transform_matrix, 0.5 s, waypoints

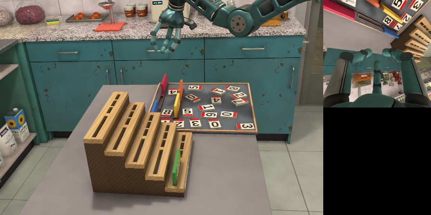R 647 -119 228, 23 44 -87, -22 89 39, 30, tips 0 -23 153, 20 12 152, -20 12 153. Base. Camera 179 1066 644, 34 -82 -46, -93 -35 -6
matrix: -0.947 -0.224 0.231 0.647 -0.106 0.894 0.436 -0.119 -0.304 0.388 -0.870 0.228; gripper: 0.030; thumb: 0.000 -0.023 0.153; index: 0.020 0.012 0.152; middle: -0.020 0.012 0.153
base: 0.000 0.000 0.000

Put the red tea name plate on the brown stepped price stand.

matrix: -0.759 -0.651 0.002 0.689 -0.651 0.759 0.021 -0.217 -0.015 0.014 -1.000 0.274; index: 0.021 0.012 0.152; middle: -0.021 0.011 0.153
